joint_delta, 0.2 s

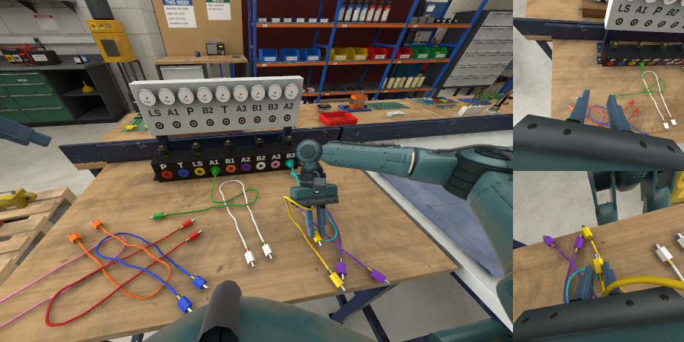R joints 83 46 -95 100 115 -103 -122, 336 -204 49, -62 0 -79, 2 100 -1, 18. L joints 142 78 -113 109 100 -80 17, 458 364 301, 54 -15 -83, -26 -97 1, 32. Torso joints 337. Base. Camera 114 -13 456, 77 -11 -63, -15 -99 0

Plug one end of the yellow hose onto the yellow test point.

R536496514498559509581482 L501499501499501499500500 T499 B500500500
